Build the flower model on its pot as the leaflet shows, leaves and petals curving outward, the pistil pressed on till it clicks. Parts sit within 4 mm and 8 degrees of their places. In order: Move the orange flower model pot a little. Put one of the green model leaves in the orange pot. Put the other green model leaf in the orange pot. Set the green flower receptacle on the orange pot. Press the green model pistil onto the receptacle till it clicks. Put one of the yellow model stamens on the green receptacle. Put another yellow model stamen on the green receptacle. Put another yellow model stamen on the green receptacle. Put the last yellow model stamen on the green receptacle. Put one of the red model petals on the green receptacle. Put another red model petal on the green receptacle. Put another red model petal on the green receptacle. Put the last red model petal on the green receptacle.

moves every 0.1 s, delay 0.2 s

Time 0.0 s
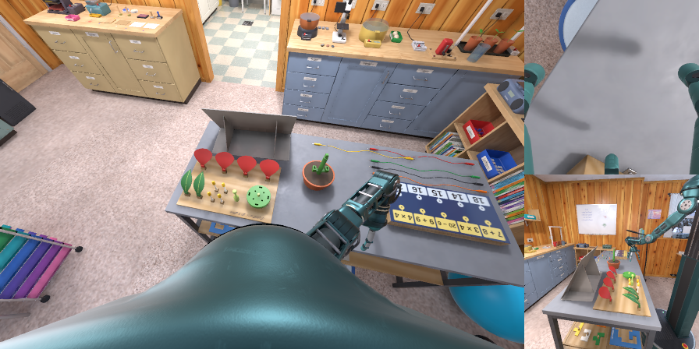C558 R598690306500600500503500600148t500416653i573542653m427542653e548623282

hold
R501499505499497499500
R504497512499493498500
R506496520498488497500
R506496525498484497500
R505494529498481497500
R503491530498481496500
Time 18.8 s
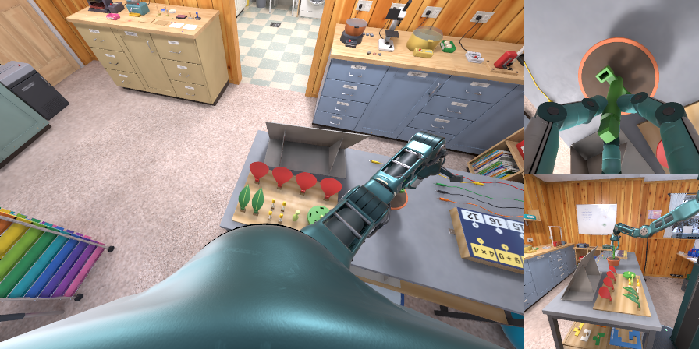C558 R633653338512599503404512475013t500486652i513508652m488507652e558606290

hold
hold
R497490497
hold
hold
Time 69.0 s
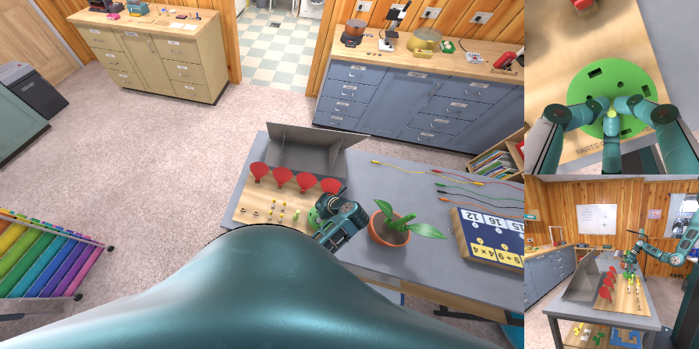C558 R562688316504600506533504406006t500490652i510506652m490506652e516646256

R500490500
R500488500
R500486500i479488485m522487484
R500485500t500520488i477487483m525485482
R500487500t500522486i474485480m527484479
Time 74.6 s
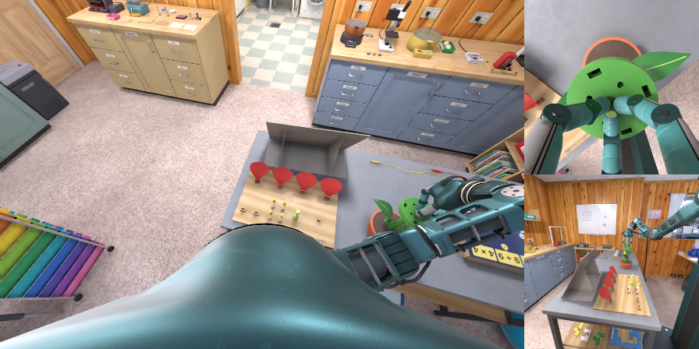C558 R628643305503600504498504400009t500488653i511506653m488507653e568611266

Rt500494499i505503499m495503499
Rt500491500i508505500m492504500
Rt500493500i506504500m495503500
Rt500497500
R500499500
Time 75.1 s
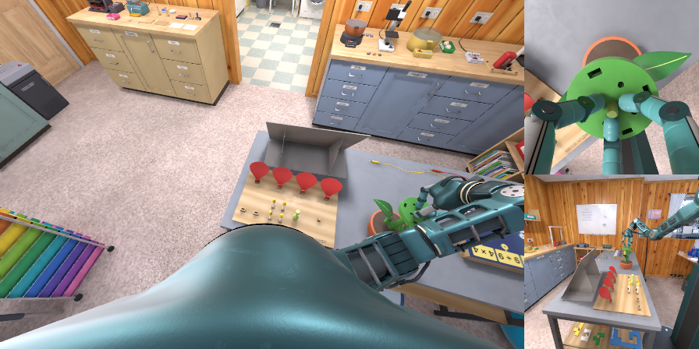C558 R628643305502600504498504400025t500479652i518510652m482510652e568611266

R500492500
R500483500t500498500i502501500m498501500
R500474500
R496471500t500498500
R480482502
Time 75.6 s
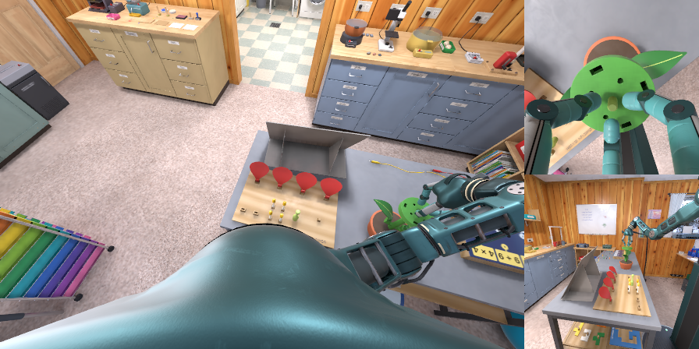C558 R628639305502600504498504400029t500478652i520511652m481511652e569610266

R464497505
R452509507501500500500
R448514508
R447517508
R448518508
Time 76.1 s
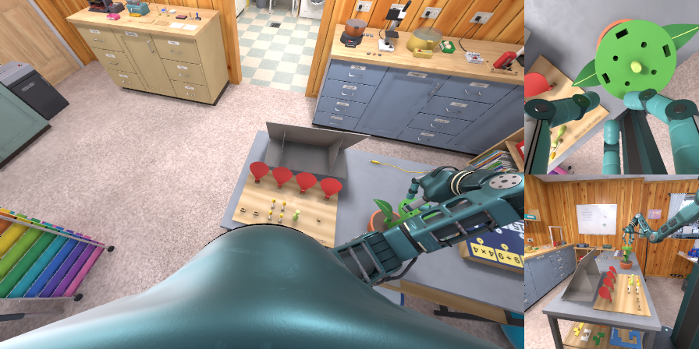C558 R612635307503600505498505400031t500476652i521512652m480512652e563616268

R449519507
R450520507501500500500
R449520507
R449520507
R450521508
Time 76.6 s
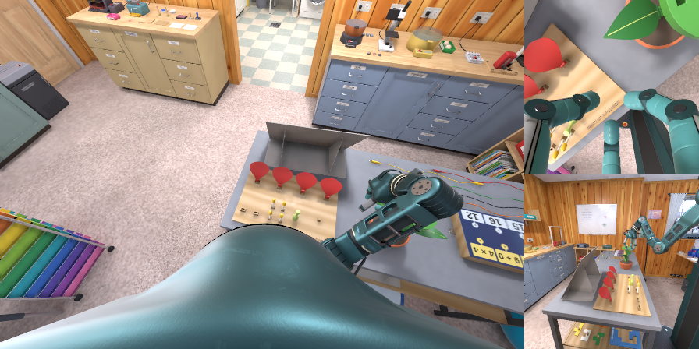C558 R583645311504600506498506400031t500476652i521512652m480512652e540635266

R450522508
R451523507501499500500
R451523507
R453523506501500500500
R455523506
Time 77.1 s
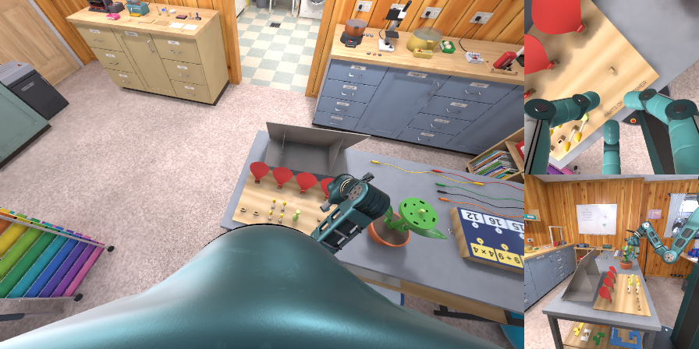C558 R557657315504600507499507400031t500476652i521512652m480512652e518645260

R461522505
R467521505
R477520504501500500500
R484519502
R492511501
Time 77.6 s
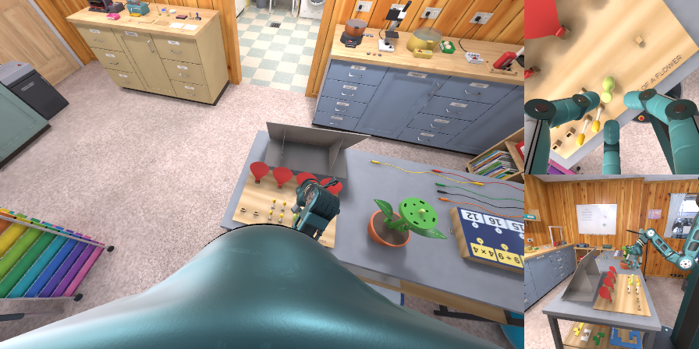C558 R538668317505600507499507400031t500476652i521512652m480512652e505648249

hold
R500501500
hold
hold
R501507500
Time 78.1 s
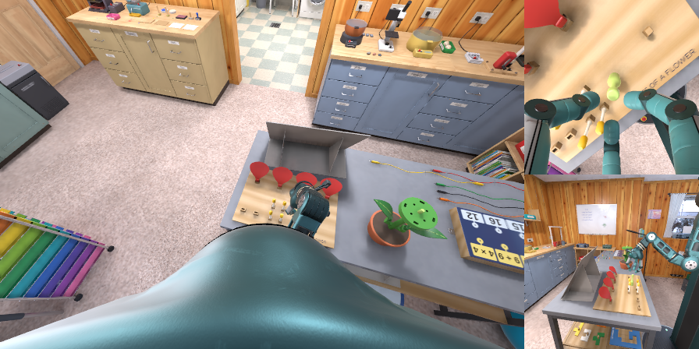C558 R536671318505600508499508400031t500476652i521512652m480512652e503648247

R501515500
R500520500
R500519501
R500516500
R500512500
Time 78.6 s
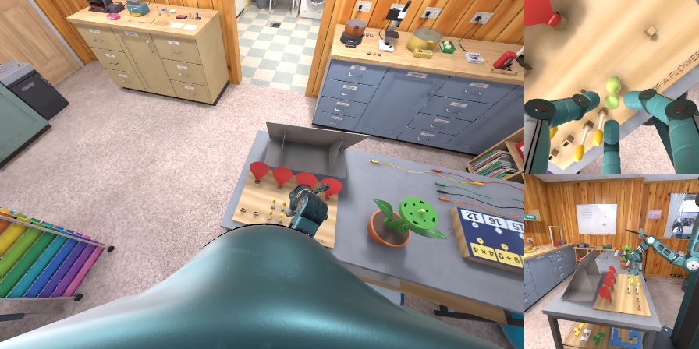C558 R537678318505600508499508400031t500476652i521512652m480512652e501648244

R500507500
hold
hold
Rt500502500i499499500m502499500
Rt500504500i497498500m503498500
Rt500504500
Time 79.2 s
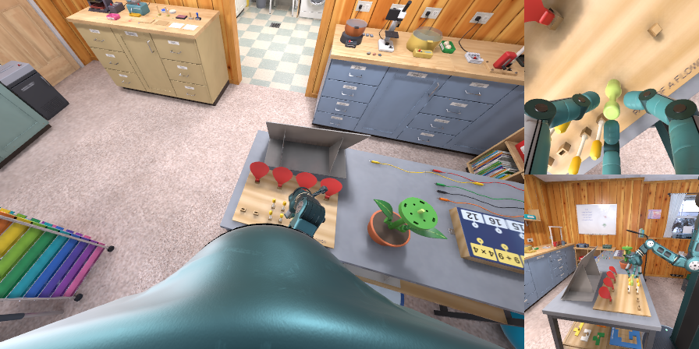C558 R537682318505600508499508400030t500477652i521512652m480512652e501648243

Rt500504500i497498500m504498500
Rt500504500i497498500m504498500
Rt500504500
Rt500504500i497498500m504498500
Rt500504500i497498500m504498500
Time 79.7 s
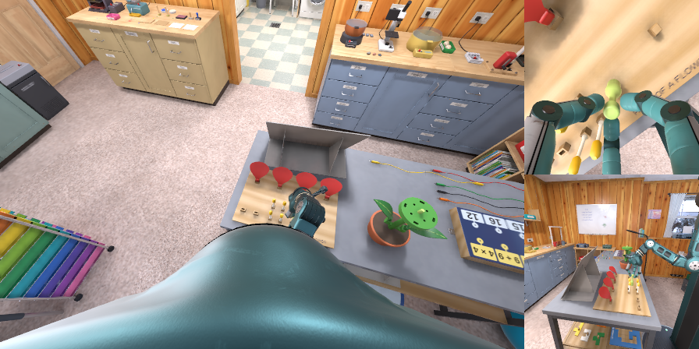C558 R537682318505600508499508400019t500483652i516509652m485509652e501648243

Rt500504500i497498500m504498500
Rt500505498i494497497m506496497
Rt500516491i480489487m520488486
Rt500525483i469482475m531482474
R500499500t500528481i466481472m534480470
R500497500t500526482
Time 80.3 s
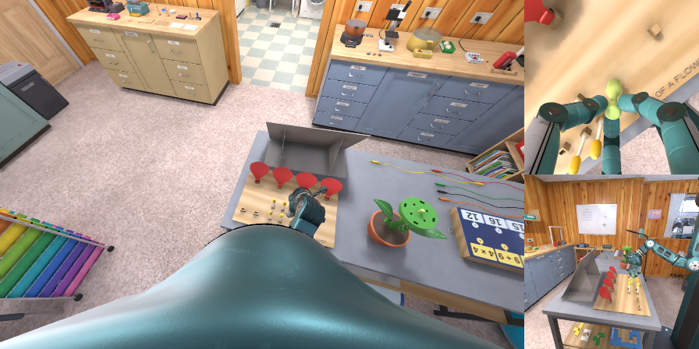C558 R537682318505600508499508400012t500487652i514508651m488507652e501648243

R500494500m533481472
R500491500
R500488500
R500487500
R500486500
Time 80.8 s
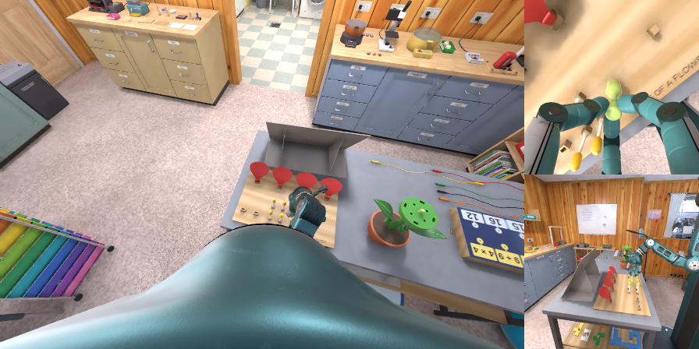C558 R536679318505600508499508400011t500488651i513508651m488507651e501648244

R500488500
R500490500
R500494500
hold
hold
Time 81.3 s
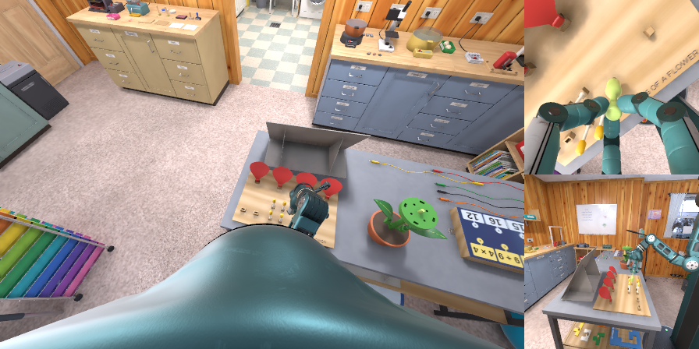C558 R536673318505600508499508400011t500488651i513508651m488507651e502648246

hold
R505494501
R512487502500501500500
R519481504500502500500
R526478504499503500500
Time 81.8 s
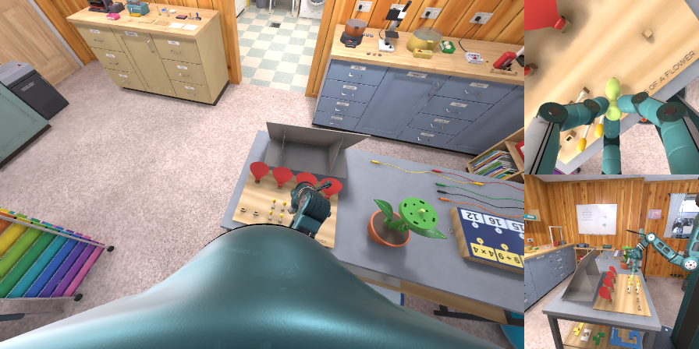C558 R538671318505600508499508400011t500488651i513508651m488507651e503648247

R532474504499504501500
R538471504499505501500
R542468504499505500500
R544466503499506500500
R545466502499506500500
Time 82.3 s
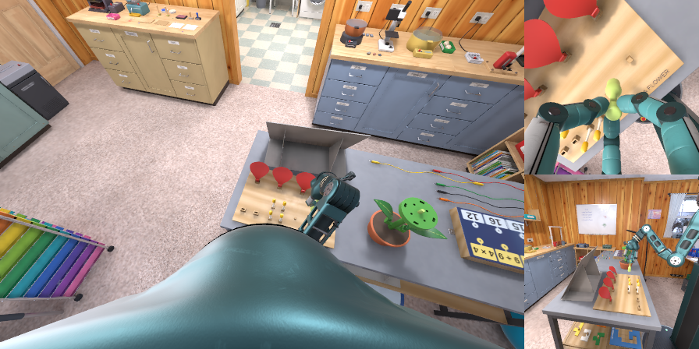C558 R554658320504600507492507401011t500488651i513508651m488507651e515645260

R547466501500506500500
R547467500500507500500
R547468498499507500500
R547469497499507500500
R548469495499507500500
